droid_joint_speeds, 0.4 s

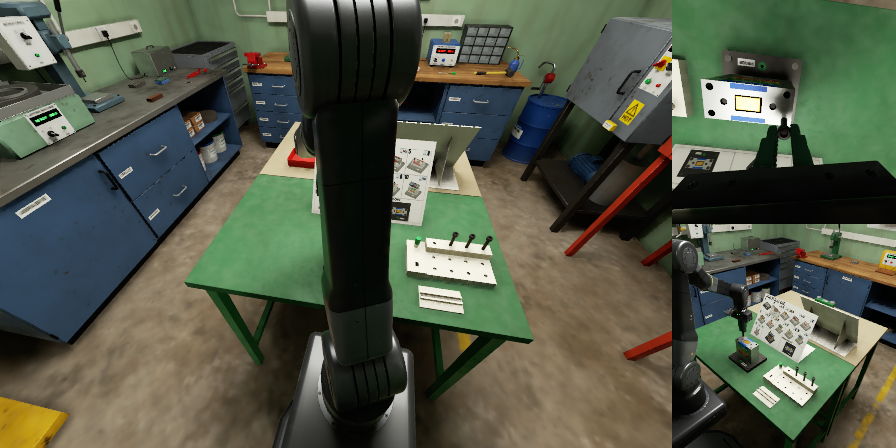R joints -25 24 97 0 59 -167, 466 115 1038, 1 0 -100, -21 98 0, 15. Torso joints 493. Base. Camera -89 16 1538, 70 13 -70, 18 -98 0

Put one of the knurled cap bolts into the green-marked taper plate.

[0.00, 0.11, 0.08, 0.00, -0.18, 0.00, 1.00, 0.000, 0.000, 0.000, 0.000]
